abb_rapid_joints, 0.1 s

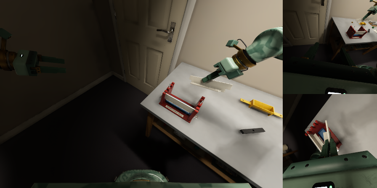R joints 113 72 -97 108 -98 80 -8, 515 -304 191, 25 38 -89, 37 -89 -27, 4. L joints 77 83 -62 97 -57 63 -79, 539 350 251, 47 -77 -44, -86 -52 -1, 70. Torso joints 258. Base. Head 0 50. Camera 178 0 488, 64 0 -77, 0 -100 0
T_ROB_R: MoveAbsJ [113.4,71.7,-97.1,108.0,-98.2,80.3,-8.1], vmax, fine, tool0;
T_ROB_R: g_MoveTo 4.2;
T_ROB_L: MoveAbsJ [77.1,82.6,-61.8,96.9,-57.1,62.6,-79.2], vmax, fine, tool0;
T_ROB_L: g_MoveTo 69.9;
Set_torso [257.6];
Set_base [0.0,0.0,0.0];
Set_head [0.1,50.0];

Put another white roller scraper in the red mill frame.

T_ROB_R: MoveAbsJ [109.8,73.0,-95.6,112.2,-97.1,69.8,-13.1], vmax, fine, tool0;
T_ROB_R: g_MoveTo 0.0;
Set_base [0.0,0.1,0.0];
Set_head [0.1,49.9];
